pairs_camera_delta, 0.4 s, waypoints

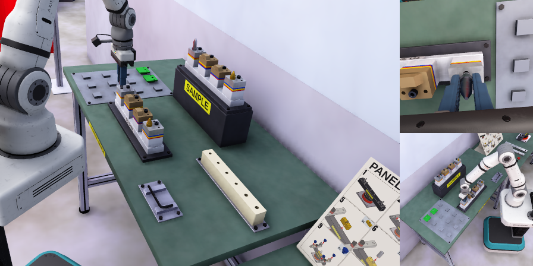R -279 -189 1298, -13 84 53, -47 -52 72, 17. Base. Camera 691, 13 -84 -53

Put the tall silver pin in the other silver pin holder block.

position x=-3 y=+13 z=+8 grip=-17 | base forward=+0 left=+0 turn_left=+0.0
